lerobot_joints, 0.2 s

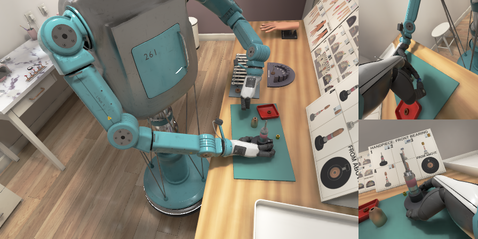R joints 25 4 -60 59 38 1 49, 439 126 21, 1 86 -51, 99 4 10, 67, tips 17 14 125, 22 91 128, 5 101 126. L joints -4 53 -24 114 67 -51 -44, 305 240 46, 0 1 -100, -39 92 0, 3, tips 17 -33 107, 18 -59 108, 6 -43 68. Torso joints 403. Base. Camera 663 -383 719, -56 42 -71, 70 70 -14
{"right_j1.pos": 24.9, "right_j2.pos": 3.8, "right_j3.pos": -60.2, "right_j4.pos": 59.2, "right_j5.pos": 38.4, "right_j6.pos": 1.1, "right_j7.pos": 49.1, "right_grip.pos": 70, "right_thumb_x.pos": 16.7, "right_thumb_y.pos": 14.1, "right_thumb_z.pos": 124.8, "right_index_x.pos": 22.2, "right_index_y.pos": 91.4, "right_index_z.pos": 127.7, "right_middle_x.pos": 5.3, "right_middle_y.pos": 101.4, "right_middle_z.pos": 125.6, "left_j1.pos": -4.4, "left_j2.pos": 53.1, "left_j3.pos": -24.1, "left_j4.pos": 113.8, "left_j5.pos": 67.4, "left_j6.pos": -50.6, "left_j7.pos": -44.2, "left_grip.pos": 3, "left_thumb_x.pos": 17.3, "left_thumb_y.pos": -33.3, "left_thumb_z.pos": 106.6, "left_index_x.pos": 18.2, "left_index_y.pos": -59.1, "left_index_z.pos": 107.9, "left_middle_x.pos": 6.4, "left_middle_y.pos": -43.3, "left_middle_z.pos": 67.8, "t1.pos": 402.6, "forward.pos": 0.0, "left.pos": 0.0, "turn_left.pos": 0.0}

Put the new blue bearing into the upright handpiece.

{"right_j1.pos": 25.0, "right_j2.pos": 3.8, "right_j3.pos": -60.3, "right_j4.pos": 59.1, "right_j5.pos": 38.7, "right_j6.pos": 0.4, "right_j7.pos": 49.4, "right_grip.pos": 55, "right_thumb_x.pos": 19.9, "right_thumb_y.pos": 43.5, "right_thumb_z.pos": 118.0, "right_index_x.pos": 18.0, "right_index_y.pos": 82.0, "right_index_z.pos": 127.8, "right_middle_x.pos": 7.4, "right_middle_y.pos": 79.0, "right_middle_z.pos": 125.3, "left_j1.pos": 5.0, "left_j2.pos": 48.9, "left_j3.pos": -25.9, "left_j4.pos": 114.9, "left_j5.pos": 64.5, "left_j6.pos": -58.9, "left_j7.pos": -37.2, "left_grip.pos": 0, "left_thumb_x.pos": 17.7, "left_thumb_y.pos": -40.1, "left_thumb_z.pos": 103.8, "left_index_x.pos": 19.1, "left_index_y.pos": -52.6, "left_index_z.pos": 104.3, "left_middle_x.pos": 6.3, "left_middle_y.pos": -43.3, "left_middle_z.pos": 65.2, "t1.pos": 402.6, "forward.pos": 0.0, "left.pos": 0.0, "turn_left.pos": 0.0}
